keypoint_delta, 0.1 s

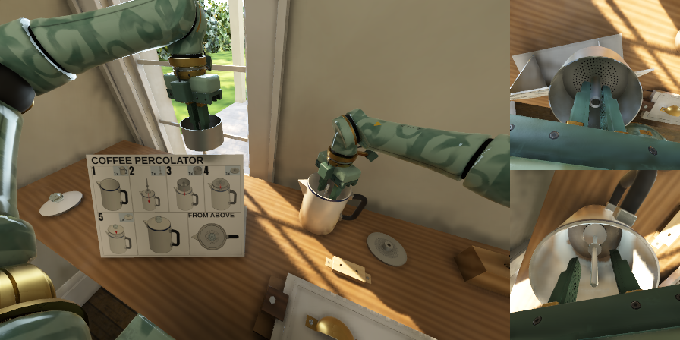R 219 380 366, 0 100 0, 35 0 -94, 40. L -132 185 394, 0 100 0, 92 0 -40, 13. Base. Camera 517, 0 62 78, 100 0 0

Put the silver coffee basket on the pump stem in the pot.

R500496500500500499500500499 L504499499488501506512501495 B500500500
